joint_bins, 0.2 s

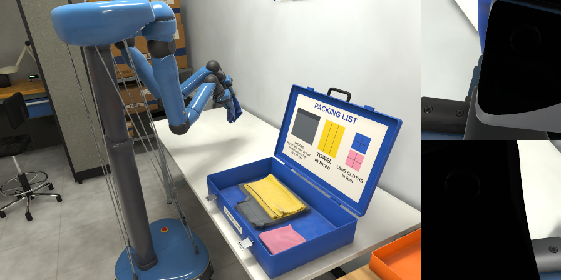R joints -22 1 119 -8 -86 -21, 522 -70 287, 57 8 -81, 56 -77 32, 11. L joints -32 21 104 -22 -95 -115, 587 -3 345, 58 8 -81, -55 77 -32, 11. Torso joints 837. Base. Camera -447 -1327 850, 49 76 -43, 82 -57 -7

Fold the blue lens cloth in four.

117 141 123 110 103 131 16 142 130 130 154 124 123 23 128 128 128 128
